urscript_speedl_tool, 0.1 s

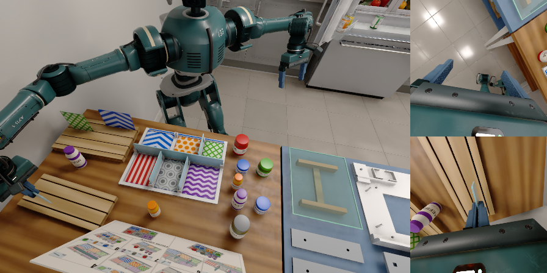R -509 609 250, 0 100 -1, -36 -1 -93, 2. L 391 526 733, 15 95 -26, -86 0 -51, 110. Base. Camera 710, 3 78 62, 100 -3 0

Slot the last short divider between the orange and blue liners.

speedl(in_tool([0.114, -0.198, -0.020, 0.02, 0.06, 0.67]), a=5) # right
rq_move(255) # right
speedl(in_tool([0.000, 0.000, 0.000, 0.00, 0.00, 0.00]), a=5) # left
rq_move(0) # left
set_base([0.000, 0.000, 0.00])
